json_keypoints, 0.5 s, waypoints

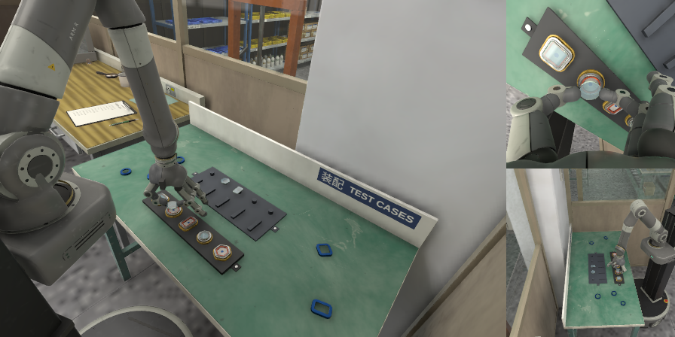R 380 -66 40, 0 0 -100, 29 -96 0, 29, tips 0 -28 157, 30 103 172, 0 24 160, -30 108 170. Base. Camera -180 -493 685, 78 22 -58, 31 -95 6
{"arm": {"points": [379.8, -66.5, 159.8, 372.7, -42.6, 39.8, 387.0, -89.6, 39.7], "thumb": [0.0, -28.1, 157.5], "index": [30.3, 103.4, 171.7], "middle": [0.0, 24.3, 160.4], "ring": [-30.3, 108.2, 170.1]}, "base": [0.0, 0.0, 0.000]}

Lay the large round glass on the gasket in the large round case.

{"arm": {"points": [379.8, -66.3, 152.8, 374.8, -49.4, 32.9, 384.7, -82.1, 32.8], "thumb": [0.0, -25.8, 156.2], "index": [30.3, 103.0, 171.9], "middle": [0.0, 20.9, 158.5], "ring": [-30.3, 113.0, 166.4]}, "base": [0.1, 0.0, 0.000]}
